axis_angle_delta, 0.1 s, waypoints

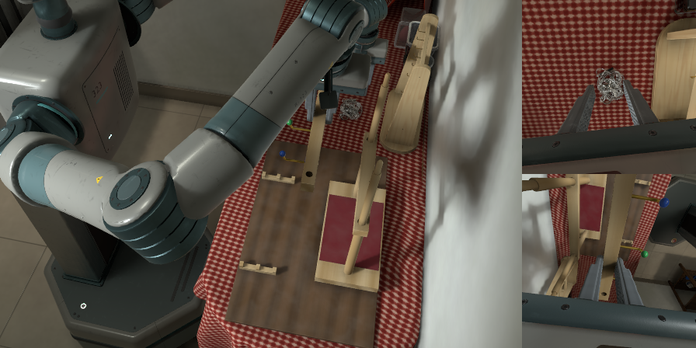R 573 -63 420, -1 25 -97, -100 -3 1, 21. L 627 382 70, 0 0 -100, 100 2 0, 51. Base. Camera 616 -713 1113, -13 58 -80, 97 22 0

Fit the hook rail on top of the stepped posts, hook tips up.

right position: 4.8 2.7 5.6; rotation: 0.43 -0.90 -0.04 0.3; gripper: 0.0
left position: 0.0 0.0 0.0
base: 0.0 0.0 0.0
